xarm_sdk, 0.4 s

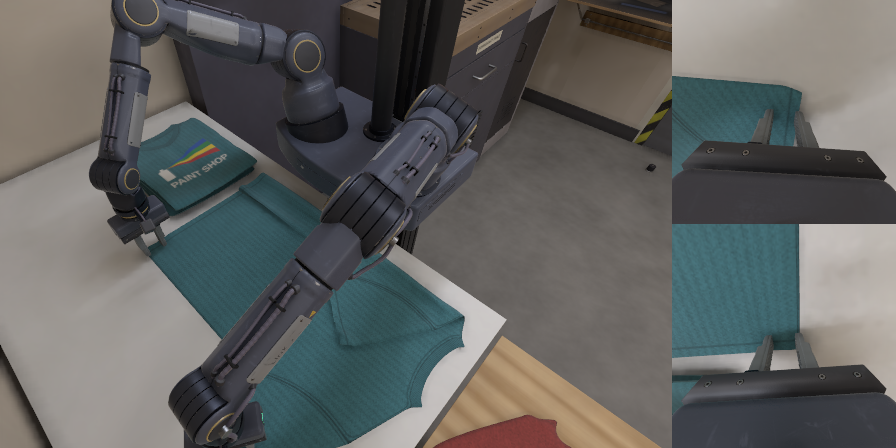R 543 -221 14, 0 0 -100, 100 0 0, 31. L 668 271 14, 0 0 -100, 85 -52 0, 30. Base. Camera 668 495 756, -48 -45 -75, -69 73 0
right.set_servo_cartesian([543.2, -221.4, 14.4, 179.9, 0.1, 89.9])
right.set_gripper_position(242)
left.set_servo_cartesian([668.0, 271.0, 14.5, 179.8, -0.1, 58.4])
left.set_gripper_position(232)
base.move(0.0, 0.0, 0.0)

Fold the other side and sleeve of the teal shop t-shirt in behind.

right.set_servo_cartesian([539.4, -221.3, 11.5, 179.9, 0.0, 89.9])
right.set_gripper_position(147)
left.set_servo_cartesian([664.3, 272.6, 11.6, 179.8, -0.1, 58.4])
left.set_gripper_position(132)
base.move(-0.2, 0.0, 0.0)
